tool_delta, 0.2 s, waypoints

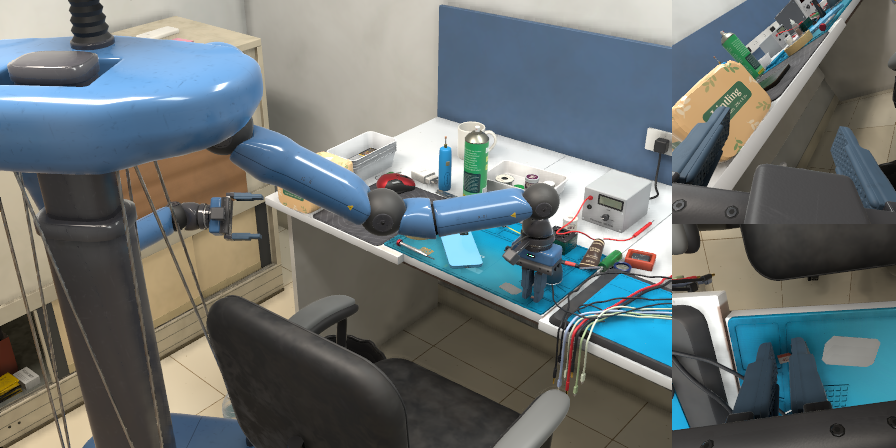R 380 1004 1462, 1 100 0, -79 0 61, 15. L -251 1014 1875, 99 -2 -12, -6 77 -64, 94. Base. Camera 1774, -2 49 87, 100 4 0

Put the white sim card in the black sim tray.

R500500501 L500500500 B500500500
